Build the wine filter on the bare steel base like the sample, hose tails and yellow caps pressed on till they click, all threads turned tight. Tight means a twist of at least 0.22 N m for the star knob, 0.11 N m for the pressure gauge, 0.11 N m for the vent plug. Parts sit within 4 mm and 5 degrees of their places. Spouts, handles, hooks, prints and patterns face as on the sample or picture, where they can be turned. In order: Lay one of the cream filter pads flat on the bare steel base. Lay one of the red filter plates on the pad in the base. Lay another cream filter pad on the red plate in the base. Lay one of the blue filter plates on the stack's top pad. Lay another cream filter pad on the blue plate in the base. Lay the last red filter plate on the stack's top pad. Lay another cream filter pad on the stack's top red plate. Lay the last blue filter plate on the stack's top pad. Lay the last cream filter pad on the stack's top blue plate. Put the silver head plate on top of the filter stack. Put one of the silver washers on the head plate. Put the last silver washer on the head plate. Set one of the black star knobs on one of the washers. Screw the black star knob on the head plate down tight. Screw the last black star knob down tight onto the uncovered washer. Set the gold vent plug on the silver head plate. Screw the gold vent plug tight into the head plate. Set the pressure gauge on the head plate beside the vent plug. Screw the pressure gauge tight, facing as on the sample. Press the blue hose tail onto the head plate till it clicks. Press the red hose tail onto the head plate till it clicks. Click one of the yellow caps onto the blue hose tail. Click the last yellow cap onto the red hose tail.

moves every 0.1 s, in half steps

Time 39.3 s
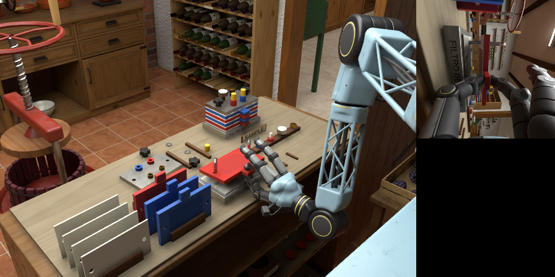C531 R528682501432493573504400494004t500486674i530595677m500513678r470595676e590576477

R500498500
R500498500498500498500t500526486m500455470
R502498500496500496500t500509496m500483492
R502496498493500492500t500499500m500499500
R502498498487500487500m500500499
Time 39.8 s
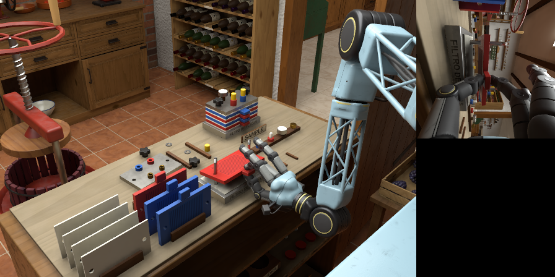C531 R529682501432498573501400498007t500485674i530595677m500514678r470595676e590572477

R502500498483500483500m500500499
R502502500479500481500t500500499m500500499
R502504500477500479500t500498500m500502500
R502504498481500481500t500497499m500503500
R504504496485500485500
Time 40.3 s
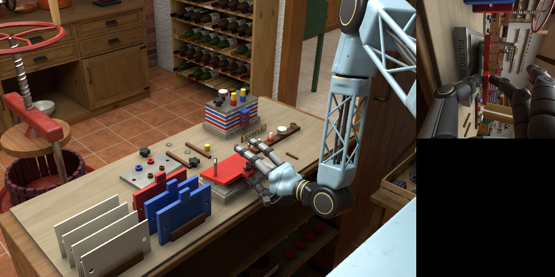C531 R529683501434522571484403516012t500481675i530595677m500517678r470595676e586556474

R506504492489500489500t500498499
R511500489492500494500
R511502489
R511504489t500501500
R511508487
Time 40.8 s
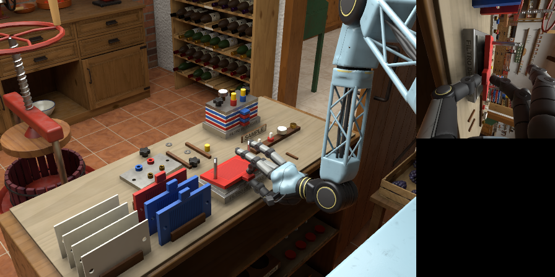C531 R531684499435530570479405521017t500479674i530595677m500519678r470595676e586551473

R511506487t500502500m500499500
R511494487498500498500
R513480487t500500501i500515492m500501500r500514492
R513470489496500496500i500522487r500520489
R508468493t500498501i500522486m500502500r500520488
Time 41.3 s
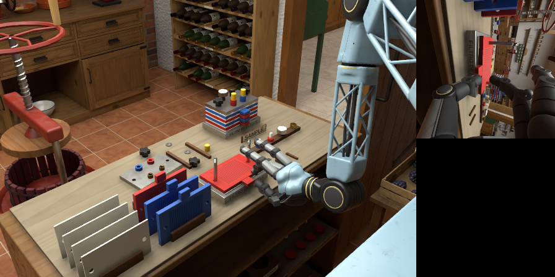C531 R535682495436532569477405523016t500480675i530607671m500519678r470606670e587547472

R504478496498500498500t500498501i500514490r500517488
Ri500510492r500511491
Rr500508494
Ri500504496
Ri500502498
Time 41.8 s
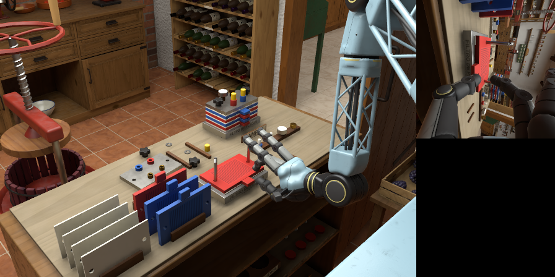C531 R535679494436534569477406524019t500478675i530623658m500520678r470624657e587543471

hold
R498490500498500498500i500501499m500499500
R498470500494500496500t500504499i500498501m500492498r500499501
R492450499491498491500t500501500i500501500m500499500r500500499e510418465
R482440495489496487500t500503499i500501500m500495498r500500499e509398452
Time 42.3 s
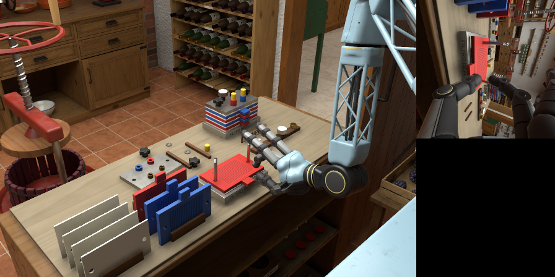C531 R535673494437538567473408527013t500480675i530623658m500516677r470624658e587534467

R478436493487494487500t500500501i500502499m500502501r500501499
R463438488483490485500r500505496
R437446480481486481500r500505496
R416454473481484477500
R404468468481484477500
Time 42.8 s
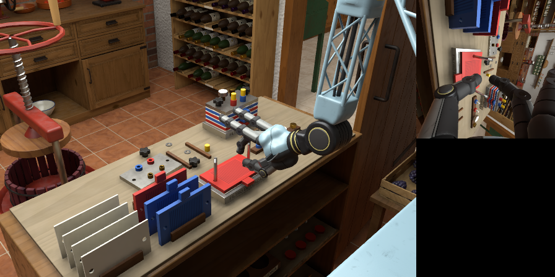C531 R524660490438555556459417536015t500480676i530625657m500517678r470625657e579505448

R398478468481484479500
R396482465483484479500
R396482465485486477500
R394482463485488477500
R394484463485492477500
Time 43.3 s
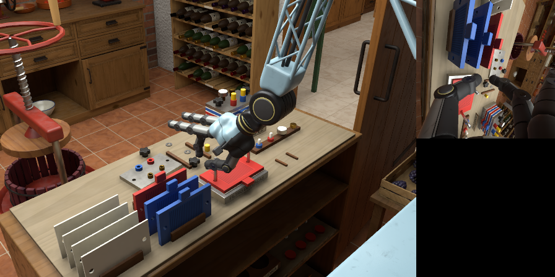C531 R495654481445575537438433541015t500480676i530625657m500518678r470624658e562493432

R398486464485498477500
R400486464485500479500
R408486466487504481500
R418486471489506481500
R412486470489508481500
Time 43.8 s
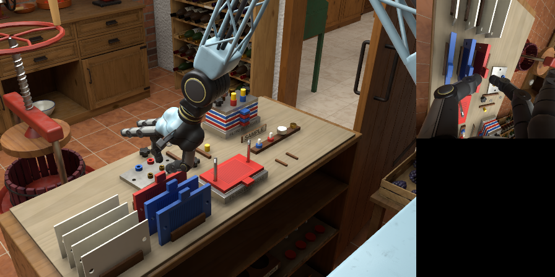C531 R467650471462589525426454550015t500480676i530625657m500518678r470623658e542491419

R402486466487512481500e421516449
R396486463485516479500e421524455
R394486463485516479500e420534463
R396496465483516477500e419550479
R398514466480518475500
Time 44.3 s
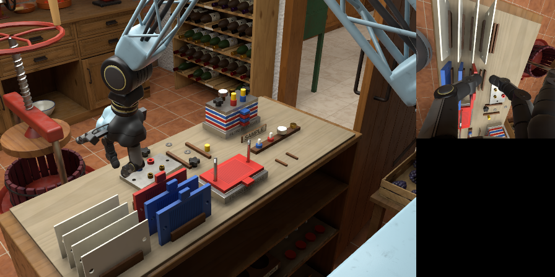C531 R439647461483597514428478565015t500480676i530625657m500518678r470623658e521499409

R417540475479516477500
R443566482479510479500
R470570492481506483500e444590525
R488556497487502489500e465566518
R496534498494500496500
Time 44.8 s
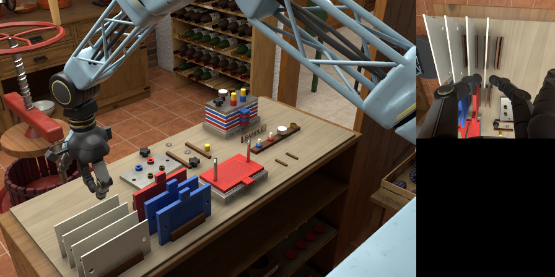C531 R425662456502600497432504573015t500480676i530625657m500518678r470623658e503522414

R502514500
hold
hold
hold
hold
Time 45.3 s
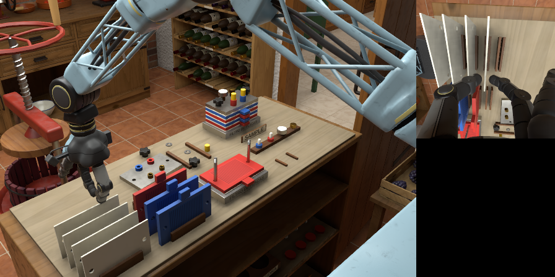C531 R425664456502600497432504573015t500480676i530625657m500518678r470623658e503524414

R502514502
R502530502
R502538500
R500536500
R500528500500500500500
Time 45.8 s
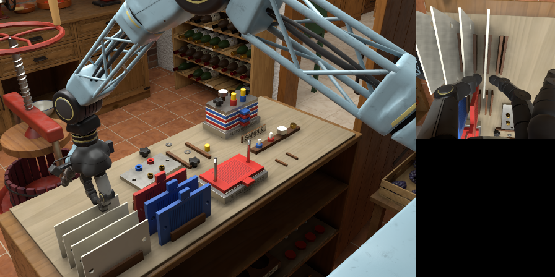C531 R425671456502600497432504573015t500480676i530625657m500518678r470623658e501528416

R500522500
hold
R500502500
hold
hold
Rt500504500m500496500r500501499
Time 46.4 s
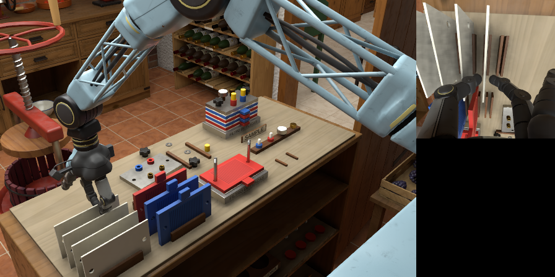C531 R425674456502600496432504573015t500480676i530625657m500518678r470623658e500530416

R500498500500502500500t500506500m500495500
Rm500495500
Rt500506500m500495500
Rt500506500m500495500r500502498
R502500500500502500500t500505500m500495500
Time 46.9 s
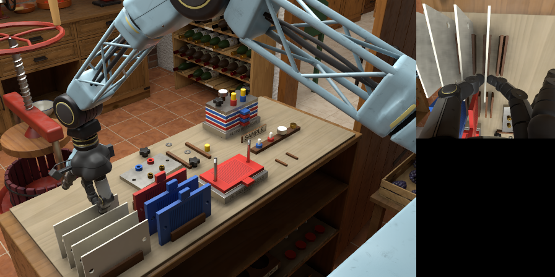C531 R425674456502600496433504574002t500487676i530625657m500512679r470623659e500530416

Rt500504498m500493497
R500498500t500512494i500496503m500480490r500499501
R500486500500498500500t500520489i500493506m500468481r500495504
R500470500500496500500t500522488i500492507m500466480r500492506
R500454498t500522488i500492506m500466480r500491507
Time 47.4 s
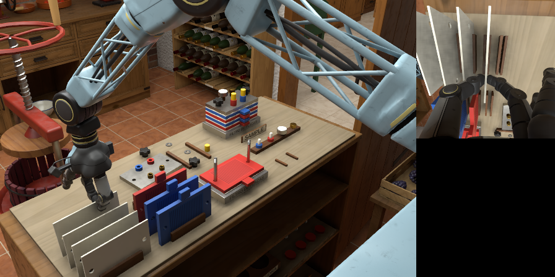C531 R425671456502600497432504573000t500489675i530619662m500510678r470617663e501528416

R500442500i500492506r500492506
R500424500i500492506r500492505
R502406500500500500500i500492505r500494504
R502396500502500502500t500521489i500493505r500495503
R502394500502500502500i500496502r500494503
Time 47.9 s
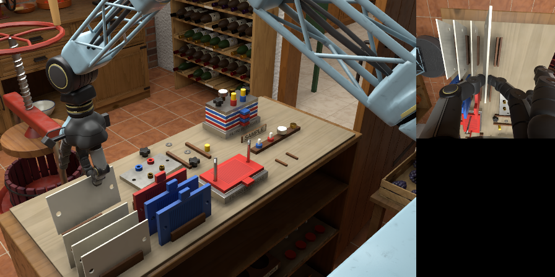C531 R425649456501600498432503573000t500489675i530607671m500510678r470607671e507515411

R500394500502500502500i500496502
R500394500502500502500i500499500r500495502
R510396505504500502500i500496502r500495502
R523402511508500506500i500496502r500494503
R553430525515500515500
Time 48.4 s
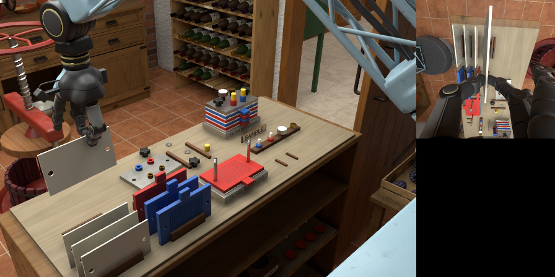C531 R427621457497600502432497573000t500489675i530602673m500510678r470598675e518499404

R578462537521500519500i500496502
R591496544525500522500
R591520546525500524500i500497501r500499500
R591532544525500524500
R593532546525500524500i500497501
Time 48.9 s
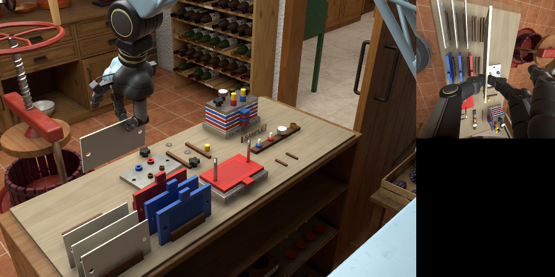C531 R448619468479595522435470570000t500489675i530597675m500510678r470595676e537482398

R593530546525500524500
R593532548525500524500
R593534548525502524500
R593534548525500524500
R591534546525500524500
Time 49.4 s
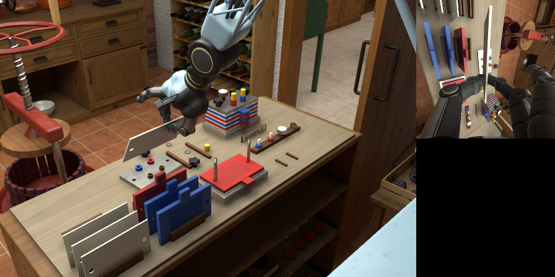C531 R475628482458579545447439558000t500489675i530595676m500510678r470595676e547479402

R591534548525500524500e503522550
R591534548527500524500e498532562
R589534546527500524500
R591536548525502524500
R591536550525500524500
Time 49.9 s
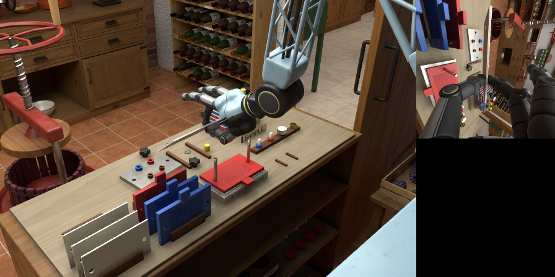C531 R501637495444556561462417541000t500489675i530595676m500510678r470595676e549489421

R589536550527500524500
R589536548526500526500
R581540545525500524500
R572542541523500521500
R558548532523500521500e546616597
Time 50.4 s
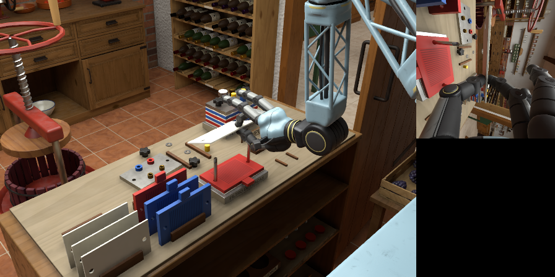C531 R523647507435528570480404520000t500489675i530595676m500510678r470595676e557513449

R545556525523500521500e568620596
R533558520519500519500e581618585
R519550511515500515500e572598565
R506536502509500511500
R500518500
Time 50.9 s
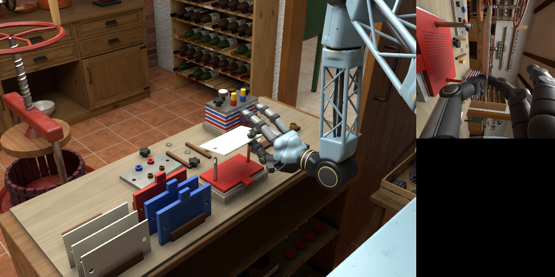C531 R531659511432507573495400505000t500489675i530595676m500510678r470595676e573539468

hold
R500498500502500500500
hold
hold
hold
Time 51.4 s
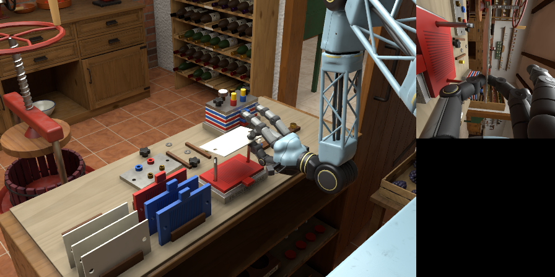C531 R531660511432506573495400504000t500489675i530595676m500510678r470595676e574541468

R498500500
hold
R498500502
hold
Ri500499500m500465479
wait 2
